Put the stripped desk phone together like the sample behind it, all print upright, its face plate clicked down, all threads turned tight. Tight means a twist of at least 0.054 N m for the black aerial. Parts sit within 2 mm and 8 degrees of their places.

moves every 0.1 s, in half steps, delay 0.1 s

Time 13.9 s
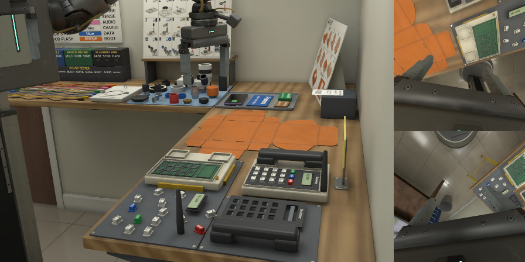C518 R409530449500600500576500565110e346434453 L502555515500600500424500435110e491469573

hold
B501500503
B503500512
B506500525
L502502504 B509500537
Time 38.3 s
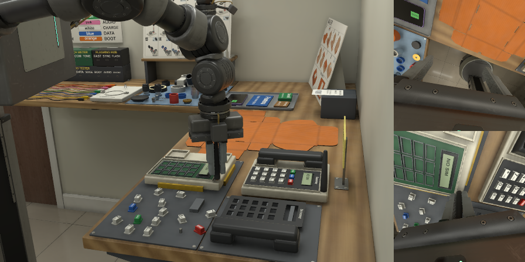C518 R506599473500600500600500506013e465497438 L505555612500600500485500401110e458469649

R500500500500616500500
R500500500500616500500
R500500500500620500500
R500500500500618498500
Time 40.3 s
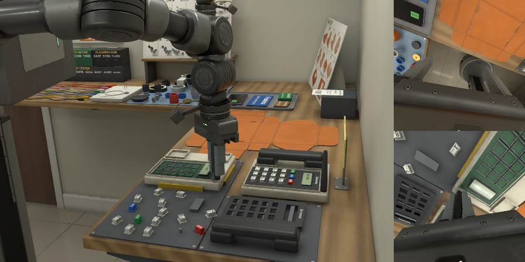C518 R506599473500600500462500592013e465507434 L505556612500600500485500401110e458469649

R498500500500610500500
R498500500500568500500e500504500
R500500500500526500500
hold
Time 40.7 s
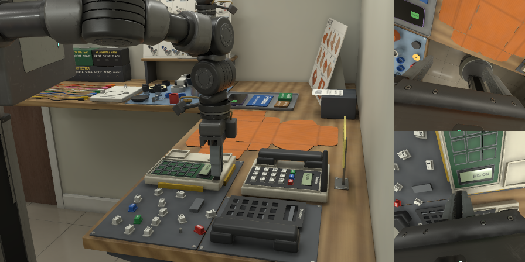C518 R506599473500600500524500597013e465509433 L505555612500600500485500401110e458469649

hold
R500500500500498500510
R498500500500498500507
R498500500500500500500
hold
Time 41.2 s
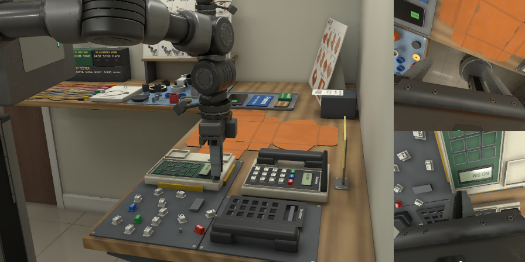C518 R506599473500600500524500597016e465509433 L505555612500600500485500401110e458469649

R500500500500492500500
R500500500500452500500
R500500500500408500500
R500498500500386500500e502474511
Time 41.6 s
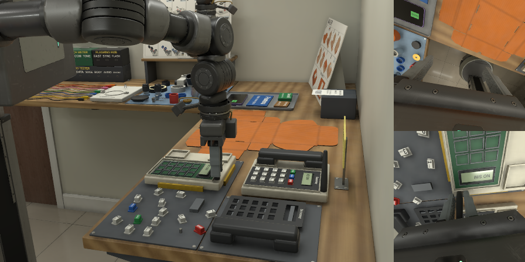C518 R506599473500600500510500599020e465508433 L505555612500600500485500401110e458469649

R500498500500382500500
R500498500500382500500e501470513
R500500500500382500500
R500500500500380500500
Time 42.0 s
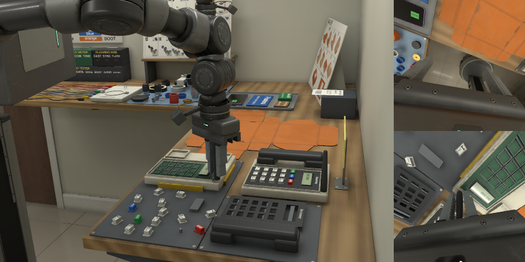C518 R506599473500600500432500573020e465503435 L505555612500600500485500401110e458469649

R498500500500382500500e501474515
R500498500500382500500e500484508
R500500500500384500500
R500500500500384500500e501498504
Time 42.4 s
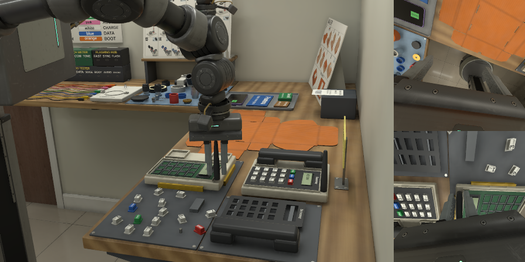C518 R506599473500600500400500492020e465498438 L505555612500600500485500401110e458469649

R500500500500384500500e500506498
R500500500500384500500
R500500500500384500500e500500500
R500498500500382500500
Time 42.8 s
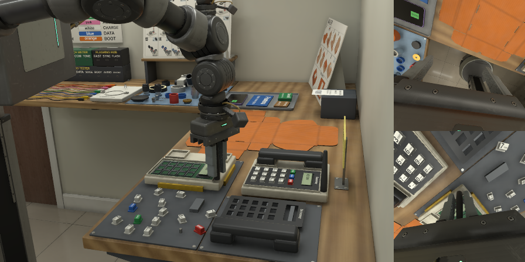C518 R506599473500600500441500419020e465497438 L505555612500600500485500401110e458469649

R498500500500382500500e500500500
R500500500500382500500e499504496
R500500500500382500500e499504496
R500500498500382500500e500498500
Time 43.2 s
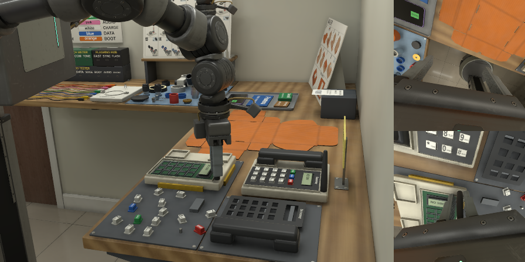C518 R506599473500600500525500403020e465498438 L505555612500600500485500401110e458469649

R500500500500382500500e500502498
R500500500500384500500
R500500500500382500500e499498498
R500498500500380500500e499504496
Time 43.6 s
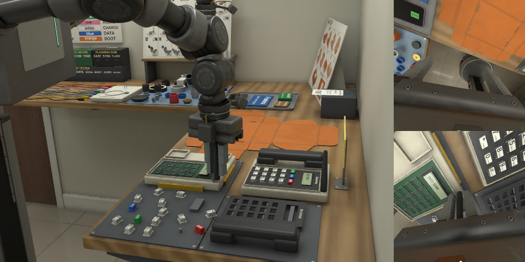C518 R506599473500600500590500456020e465497438 L505555612500600500485500401110e458469649

R498500500500382502500
R500500500500382500500
R500500500500390500490
R500498500500430500500
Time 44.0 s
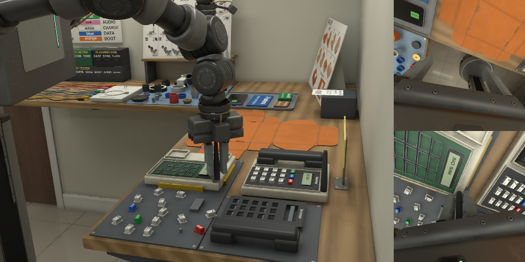C518 R506599473500600500591500542020e465495439 L505555611500600500485500401110e458469649

hold
hold
R500500500500508500500
R500500500500548500496
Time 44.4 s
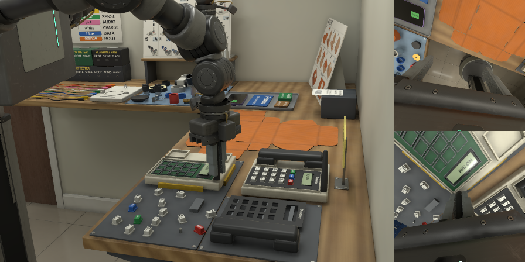C518 R506599473500600500574500568013e465494441 L505555612500600500485500401110e458469649

R500500500500594500500
R500500500500614500500
R500500500502618500500
R498500500500616500500
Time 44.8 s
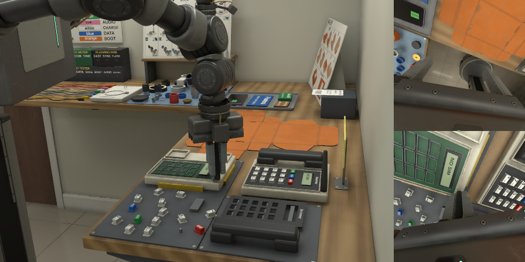C518 R506599473500600500599500516013e465497438 L505555612500600500485500401110e458469649

R500500500500618500500
R500500500500616500500
R500500500500618500500
R500500500500618500500
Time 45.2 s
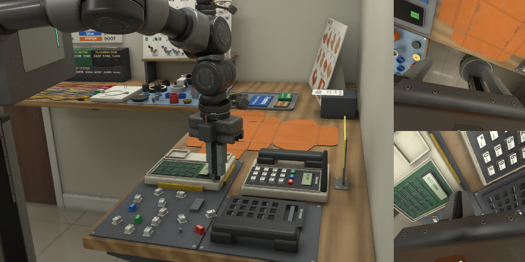C518 R506599473500600500576500436013e465504435 L505555612500600500485500401110e458469649

R500500500500616500500e499512494
R500500500500618500500e500502500
R500500500500618500500e500496500
R500500500500620500500e500498500
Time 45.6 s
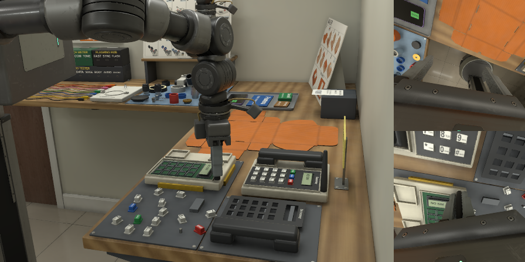C518 R506599473500600500500500400013e465507434 L505555612500600500485500401110e458469649

R500500500500616500500e500500500
R500500500500618500500e500498500
R500500500500618500500e500500500
R500500500500616500500e500496502
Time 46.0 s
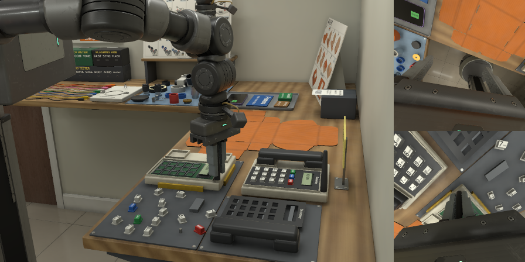C518 R506599473500600500422500437013e465507434 L505555612500600500485500401110e458468649

R500500500500618500500
R500500500500618500500e500500500
R500500500500618500500
R498500500500618500500e500498500
